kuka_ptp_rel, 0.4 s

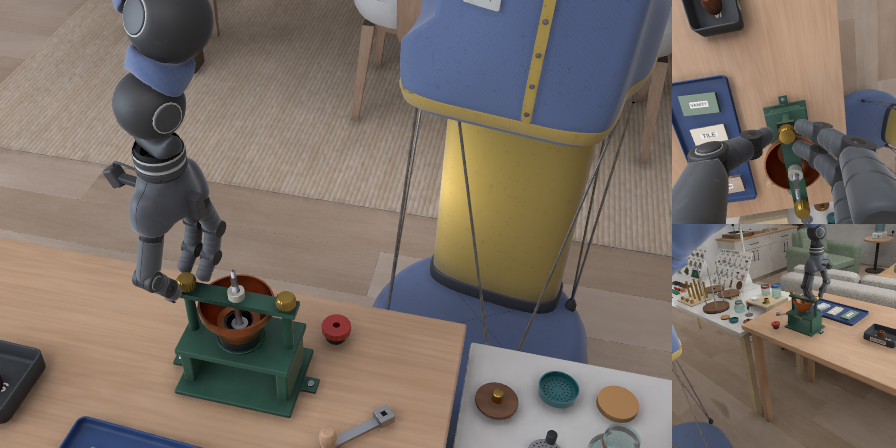R joints 130 34 -136 107 -60 25 -19, 756 -255 186, -1 0 -100, -100 8 1, 25, tips 0 -25 176, 15 23 178, -15 23 178. Torso joints 582. Camera 1332 227 925, -68 -31 -67, -41 91 0

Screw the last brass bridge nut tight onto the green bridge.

PTP_REL {A1 2.64, A2 -2.58, A3 -4.68, A4 0.63, A5 4.84, A6 1.56, A7 -40.70}
GRIP(25.2)
